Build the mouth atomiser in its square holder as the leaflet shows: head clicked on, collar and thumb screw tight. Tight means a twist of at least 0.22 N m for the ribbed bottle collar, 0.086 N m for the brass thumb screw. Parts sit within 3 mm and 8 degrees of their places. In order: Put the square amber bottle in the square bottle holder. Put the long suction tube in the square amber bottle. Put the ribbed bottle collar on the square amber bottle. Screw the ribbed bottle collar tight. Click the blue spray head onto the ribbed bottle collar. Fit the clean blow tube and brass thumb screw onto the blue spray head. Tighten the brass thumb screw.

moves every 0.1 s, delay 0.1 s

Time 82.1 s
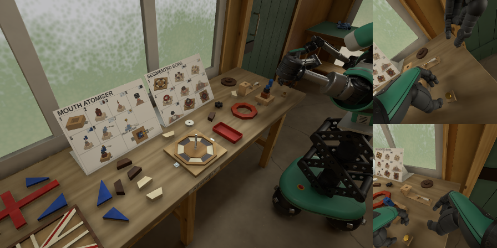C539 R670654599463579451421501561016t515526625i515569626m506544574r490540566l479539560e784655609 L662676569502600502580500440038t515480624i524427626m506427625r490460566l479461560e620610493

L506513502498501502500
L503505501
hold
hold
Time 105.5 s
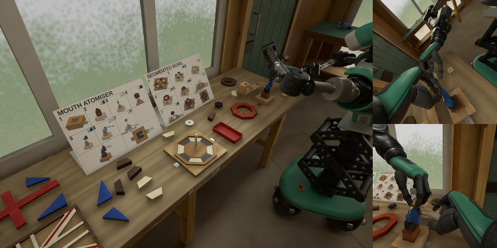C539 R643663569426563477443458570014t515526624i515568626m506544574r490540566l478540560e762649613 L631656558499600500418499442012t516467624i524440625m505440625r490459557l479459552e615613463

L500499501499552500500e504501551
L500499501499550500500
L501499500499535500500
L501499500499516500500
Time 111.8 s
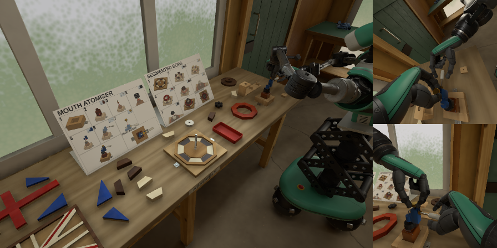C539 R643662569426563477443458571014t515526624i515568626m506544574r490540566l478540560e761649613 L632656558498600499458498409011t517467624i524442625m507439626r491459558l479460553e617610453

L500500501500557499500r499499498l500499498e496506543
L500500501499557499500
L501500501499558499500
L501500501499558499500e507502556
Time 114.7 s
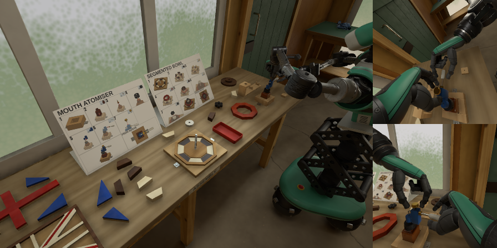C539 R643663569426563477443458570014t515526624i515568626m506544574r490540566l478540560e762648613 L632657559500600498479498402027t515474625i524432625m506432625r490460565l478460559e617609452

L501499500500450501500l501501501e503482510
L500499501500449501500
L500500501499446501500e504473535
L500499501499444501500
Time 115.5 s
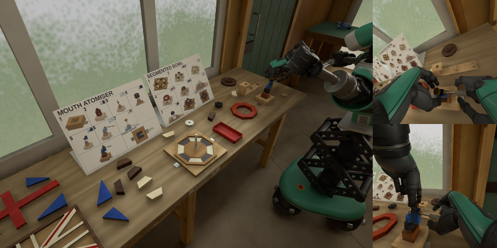C539 R643662569426563477443458570014t515526624i515568626m506544574r490540566l478540560e761649613 L632656559501600500597499474027t515475625i524432625m506432625r490460566l479461560e622593475

L500500500498444501500e524485547
L501499500498452500500e526482537
L501498500499473500500
L501499500499491500500
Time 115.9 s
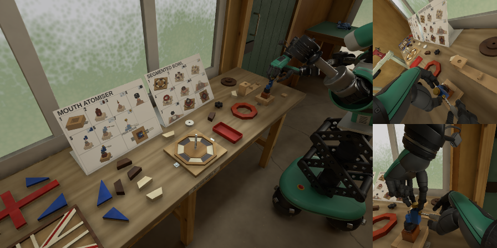C539 R643662569426563477443458571014t515526624i515568626m506544574r490540566l478540560e761649613 L632656559500600500587500549027t515475625i524432625m506432625r490460566l479461560e630587493

hold
hold
hold
L500500499500502500500t500498500m500502500
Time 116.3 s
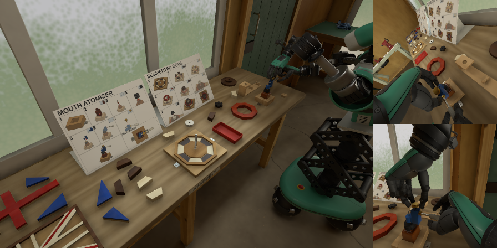C539 R643663569426563477443458570014t515526624i515568626m506544574r490540566l478540560e761649613 L632656559500600499583501556027t515475625i524432625m506432625r490460566l479461560e632586495

L500500498500504500500t500494500i500504501m500505500
L500500499500506500500m500505500
L500499500500508500500t500495500i500505500m500505500
L500499500500512500500t500495500i499507500m500505500e499496492
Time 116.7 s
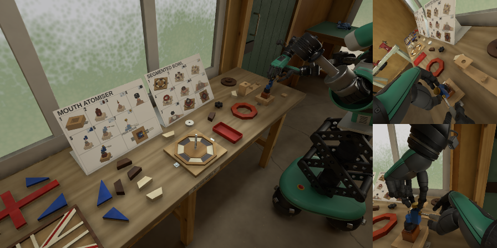C539 R643662569426563477443458570014t515526624i515568626m506544574r490540566l478540560e761649613 L632656559500600499586501552020t515470625i524435626m506436626r490460566l479461560e631586494

L500499499501518500500t500495500i500507500m500505500
L500500499501532500500t500500499i500506500m500501500
L500500499500546500500t500496499i500503499m500502499e487501463
L500500499500552500500t500489497i499504498m500504498r500500498l500499498
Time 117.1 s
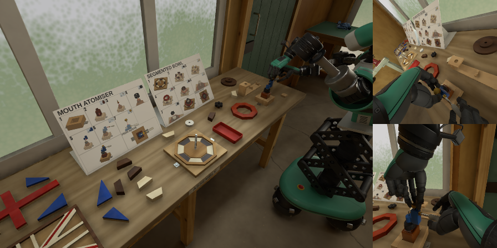C539 R643662569426563477443458571014t515526624i515568626m506544574r490540566l478540560e761649613 L632656559500600499597500525013t515469625i524441626m506439626r490460566l479461560e629585488

L501500499500553500500t501483495i498505497m500506497r500500497l501500497e484511450
L501499499501554500500i498507497m500507497
L500499499501554500500t501484495i498508497m500508497r500500497l501500497e486524448
L500499499501554500500r500500497
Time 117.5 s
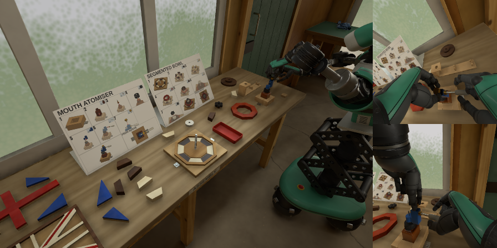C539 R643663569426563477443458571014t515526624i515568626m506544574r490540566l478540560e761649613 L632657559500600498587499451011t516466624i524440625m506439625r490460564l479461557e623590469

L500499499501553500500l500500498
L499499499501551500500r500500497l500500498e495525471
L498499500501548499500
L499499501501547499500t500485495r500499497l500499498
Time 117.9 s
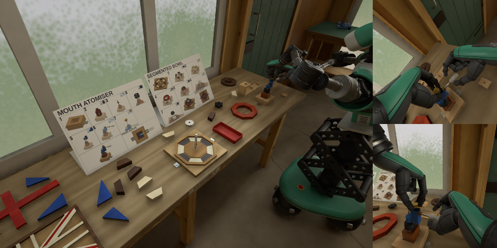C539 R643663569426563477443458570014t515526624i515568626m506544574r490540566l478540560e761649613 L632657558499600498530499404011t516466624i524440625m506440626r490460561l479461555e620600453

L499499500501547499500e491528504
L499499500500548499500
L498500500500550499500r499499498l500499498
L499500501500553499500
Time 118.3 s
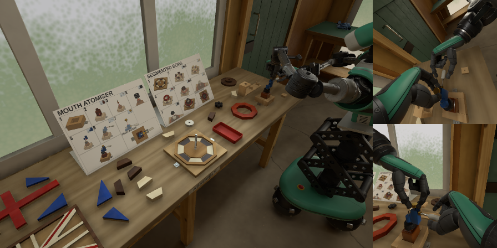C539 R643662569426563477443458570014t515526624i515568626m506544574r490540566l478540560e761649613 L632657558499600499463498407011t516466624i524440625m506440626r490459558l479460553e617610454

L500500501500554499500
L500500501499554499500r500498499l500499499e499504546
L500500501499554499500
L501500501499554499500
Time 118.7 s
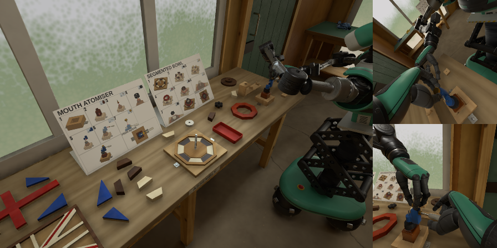C539 R643663569426564477443458571014t515526624i515568626m506544574r490540566l478540560e761649613 L631657558499600500409499458011t516466624i524440625m506440626r490458556l478459551e615613469

L501500501499554500500e511495550
L501499500499544500500
L501499500499524500500
hold
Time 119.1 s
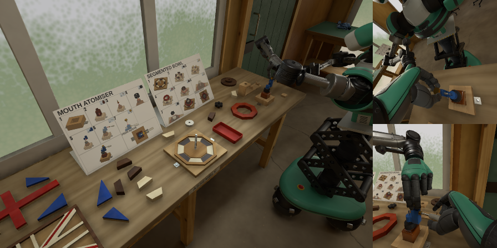C539 R643663569426563477443458571014t515526624i515568626m506544574r490540566l478540560e761649613 L631656559500600500404500529011t516466624i524440625m506440626r490457556l478458550e618613488

L500499499t499488496i499507498m500507497
L500499499499500500500t499490497i499506498m500506497
hold
hold
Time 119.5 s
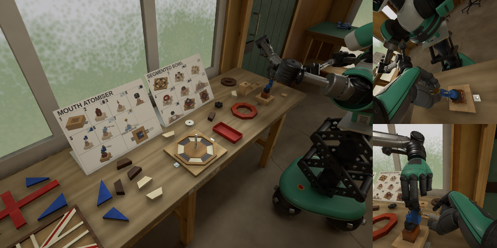C539 R643662569426563477443458570014t515526624i515568626m506544574r490540566l478540560e761649613 L631656559500600500406500535012t516467624i524440625m506440626r490457556l478458550e618613490

L500499500500498500500t499494498i499503499m500503498
L500499500500495501500t500499500i500501500m500501500
L500499500500490500500t500501500i500499500m500499500
L501499499500484500500t500501500i500498500m500499500
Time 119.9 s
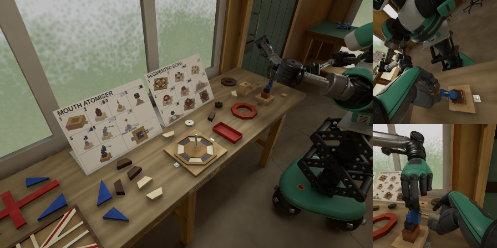C539 R643663569426563477443458571014t515526624i515568626m506544574r490540566l478540560e761649613 L631657559500600499405500532013t515468625i524440626m506439625r490457556l478458550e618613489

L501500499500468500500t500502500i500497500m500498500e493497470
L500500499500452500500t500502500i500497500m500497500
L500499499500444500500t500506500i500494500m500494500r500501502l500501501
L500499499501443500500t500505500r500502506l501502505e497496445
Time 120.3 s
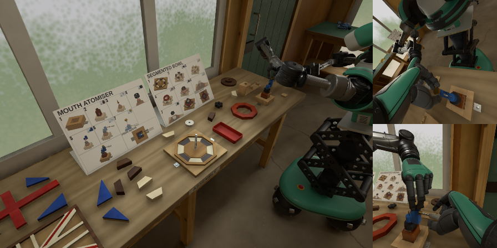C539 R643663570426563477443458571014t515526624i515568626m506544574r490540566l478540560e761649613 L632657559499600499401499490018t515470625i524437626m506436626r490457556l478458550e616612478

L501499499501443500500r500501504l500502504
L501499499501443500500t500501500r500503504l501502506
L502499499501446500500r500502504e507491463
L501499500502450500500l501500504
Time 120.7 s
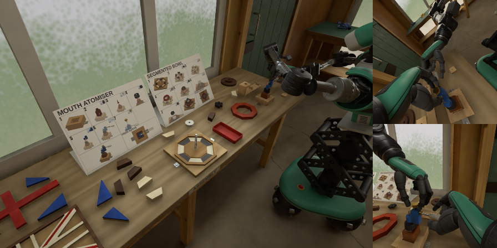C539 R643662569426563477443458570014t515526624i515568626m506544574r490540566l478540560e762649613 L632657558499600498440498420027t515475625i524432626m506432626r490459561l478461555e616611459

L501499501501452500500l500500502
L501498501501452500500m500501500r500500502
L502499500500452500500l500500501
L502499500500450501500r500499501e504477516
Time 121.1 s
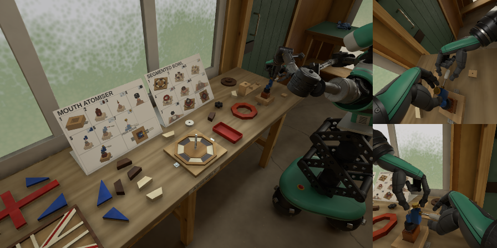C539 R643662569426563477443458571014t515526624i515568626m506544574r490540566l478540560e761649614 L632657558500600499506499400028t515475625i524432626m506432626r490461564l478461559e618606451

L501500501500448501500r500499501
L500500501500446501500e507470539
L500500501499444501500
L499499501499442501500e514474556
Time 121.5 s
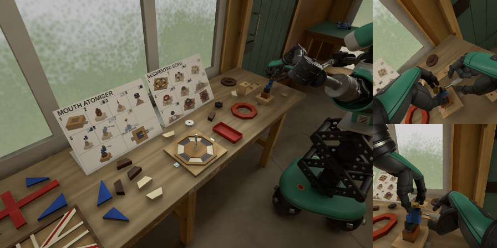C539 R643663569426564477443458571014t515526624i515568626m506544574r490540566l478540560e761649613 L632657558501600500571499430027t515475625i524432626m506432626r490460566l479461560e620596461

L500500501499442501500
L500499501499442501500e518487555
L501499501499443500500
L501499500498443500500e522491545
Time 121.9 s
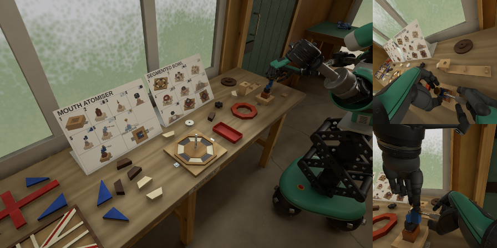C539 R643663569426563477443458571014t515526624i515568626m506544574r490540566l478540560e761649613 L632656559500600500600500505027t515475625i524432626m506432626r490460566l479461560e626588483

L501500500498447500500e524490538
L500498501499465501500
L500500500499486500500
hold
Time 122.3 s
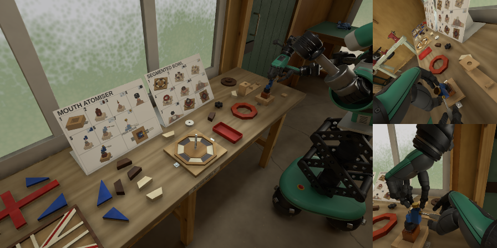C539 R643663569426563477443458571014t515526624i515568626m506544574r490540566l478540560e761649613 L632656559499600500573501568027t515475625i524432626m506432626r490460566l479461560e633586497

hold
hold
hold
L501500500500502500500t500494500i499506500m500506500
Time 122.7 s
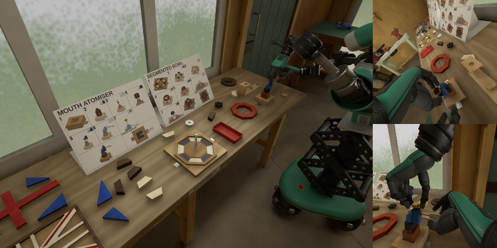C539 R643662569426563477443458570014t515526624i515568626m506544574r490540566l478540560e761649613 L632656559499600499572501570027t515475625i524432626m506432626r490460566l479461560e633586498

L500500501500504500500
L500499500500506500500t500494500i500506500m500506500
L500499500500508500500t500494500i500506500m500506500e501496496
L501499500500512500500t500494500i500506500m500506500
